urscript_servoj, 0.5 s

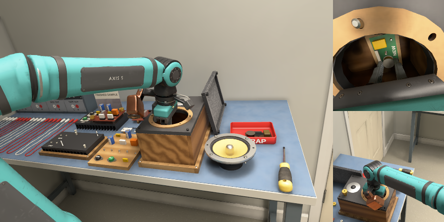R joints 26 -21 126 7 79 -117, 395 -130 76, 0 14 -99, -100 0 0, 29. Camera -232 -413 476, 84 36 -42, 33 -93 -15
servoj([0.4486, -0.3682, 2.1919, 0.1287, 1.3841, -2.0474])
rq_move(187)

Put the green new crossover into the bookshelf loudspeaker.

servoj([0.4472, -0.3684, 2.1940, 0.1280, 1.3825, -2.0459])
rq_move(157)
